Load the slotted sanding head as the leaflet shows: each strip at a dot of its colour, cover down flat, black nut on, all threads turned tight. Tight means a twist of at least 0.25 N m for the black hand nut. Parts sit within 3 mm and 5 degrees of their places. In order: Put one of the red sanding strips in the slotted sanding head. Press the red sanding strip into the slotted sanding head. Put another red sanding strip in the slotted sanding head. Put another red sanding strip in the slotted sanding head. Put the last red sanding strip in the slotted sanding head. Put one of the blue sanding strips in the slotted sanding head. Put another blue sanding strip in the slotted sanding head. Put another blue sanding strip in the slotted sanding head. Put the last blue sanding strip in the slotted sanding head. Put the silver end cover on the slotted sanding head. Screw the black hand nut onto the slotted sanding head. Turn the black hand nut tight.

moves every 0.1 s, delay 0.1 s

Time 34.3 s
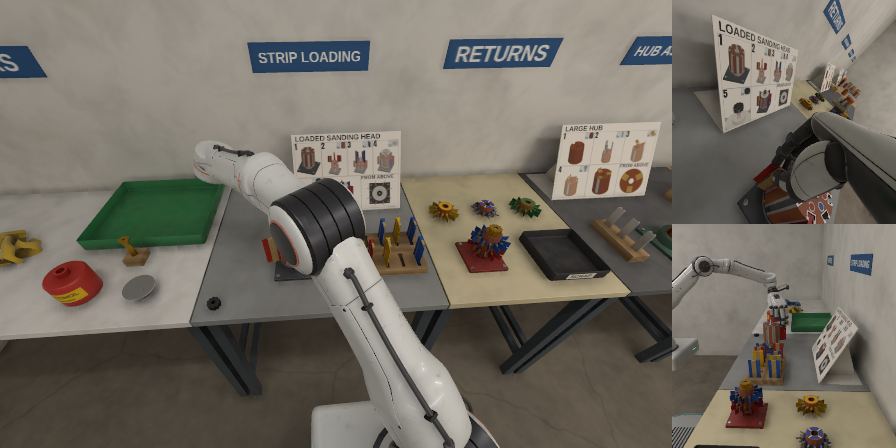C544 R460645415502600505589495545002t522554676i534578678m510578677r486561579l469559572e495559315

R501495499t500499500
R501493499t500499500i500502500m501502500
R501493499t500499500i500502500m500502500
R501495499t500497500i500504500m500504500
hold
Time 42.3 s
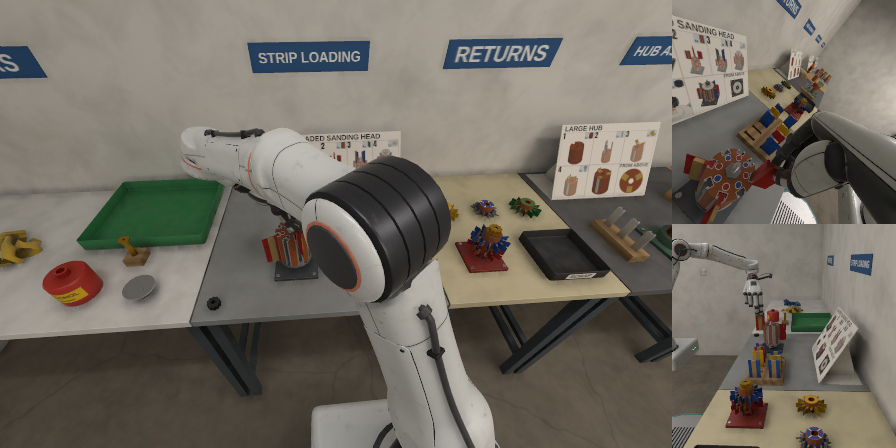C544 R476627384506600503596493527000t521556677i534578679m509576677r486561580l469560572e510539294

R501531499
R501529499
R502525498
R502518498
R501511499
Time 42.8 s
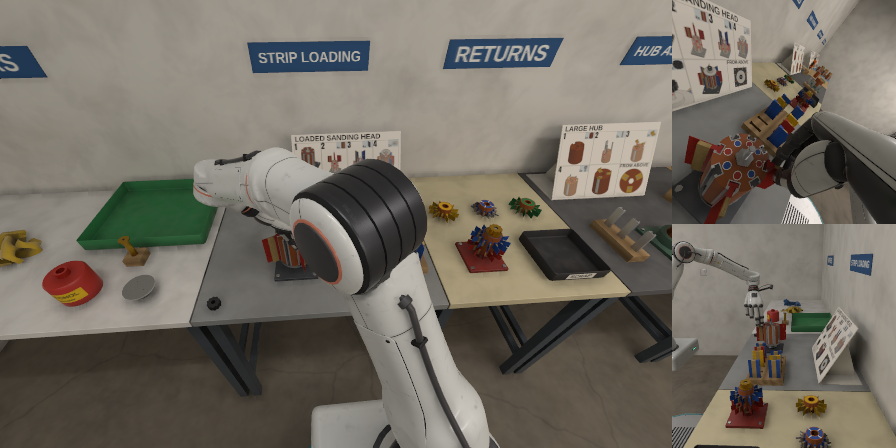C544 R476643384506600503596493526000t521556677i534577679m509576677r486561580l469560572e507542298

R501506499
R502503499
R502501499
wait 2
Rt502513496i498492497m499495497
R501500499t501500500i500499500m500499500
Rt500499500i500501500m500501500
Rt500499500i500502500m500502500
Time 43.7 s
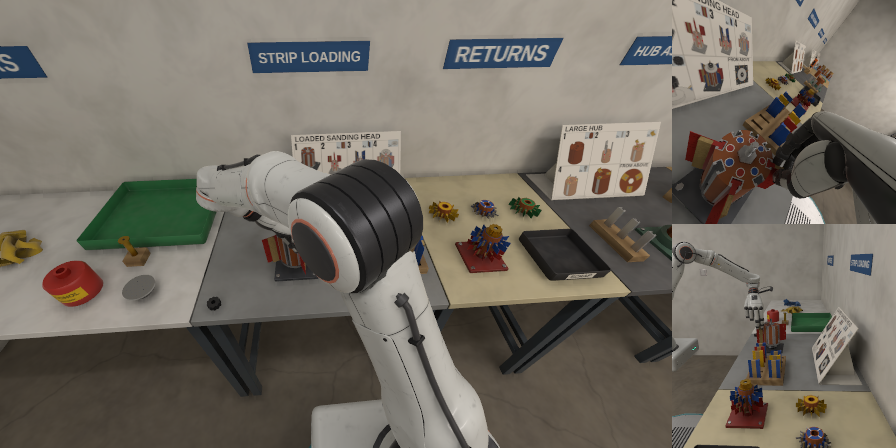C544 R476645384506600503596493526001t521555677i534578679m509577677r486561580l469560572e506543298

Rt500499500i500502500m500502500
Rt500498500i500503500m500503500
Rt500493499i499507499m500507500r500497504l501498504
R501496499i499505499m500506500r500495505l500498504
R501487499t501496499r500499507l501497508
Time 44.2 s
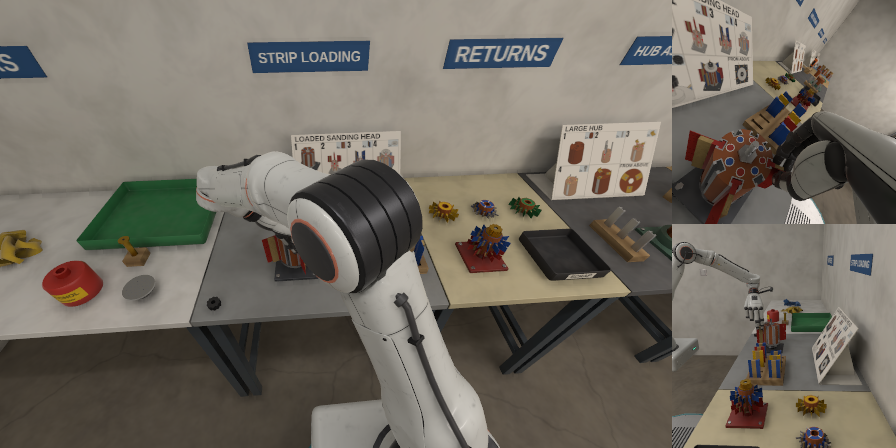C544 R476645384506600503596493526009t521551677i534582679m509581678r486560580l469559573e506543299

R503478500t501499500r500499505l500499505
R510476501500502501500r500500504l500500505
R520480503500504501500r500500503l500500502
R534489505499507501500r500500503l501500502
R544496508499508501500r500500503l501500502
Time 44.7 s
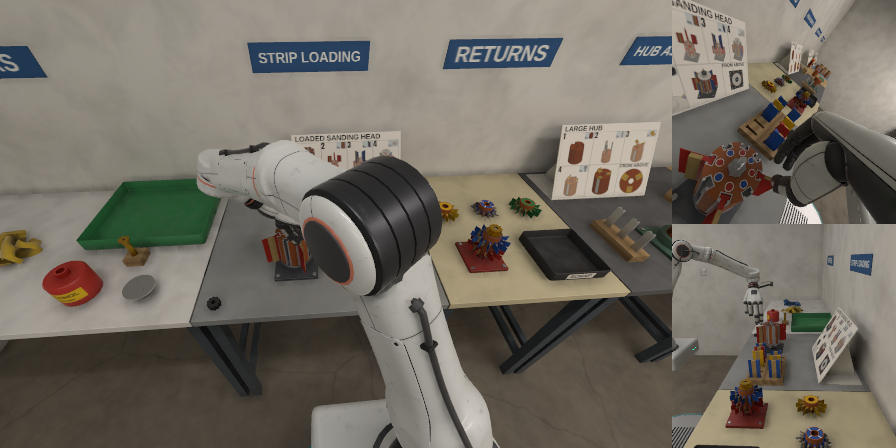C544 R480636384505600503597494523017t521547676i533586678m509585678r486557589l469557581e510540296

R549502509500509501500r500500503l501500502
R551504509500510501500r500500503l500499502
R551506509499510501500
R551508509500510501500
R551509509500510501500l501500500
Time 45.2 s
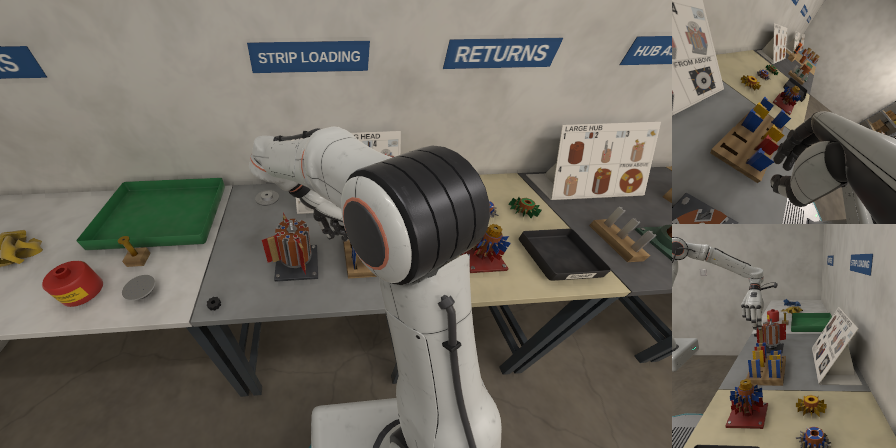C544 R505637389502600501600498507017t521547676i533586678m509585678r486557594l469556584e519538298

R547509507500510501500
R541511507500508500500
R531512505500505500500
R517513502
R506512499501501499500
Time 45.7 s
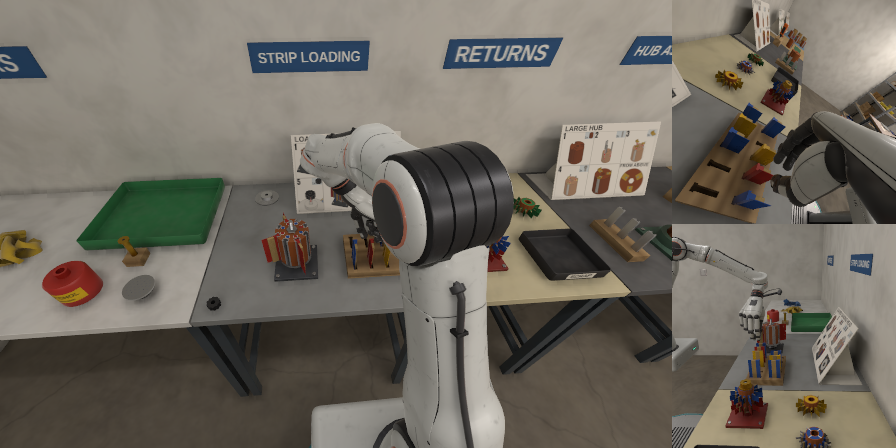C544 R527643394499600500600501491017t521547676i534586678m509585678r486557594l470556584e525539302

hold
hold
hold
hold
hold
hold
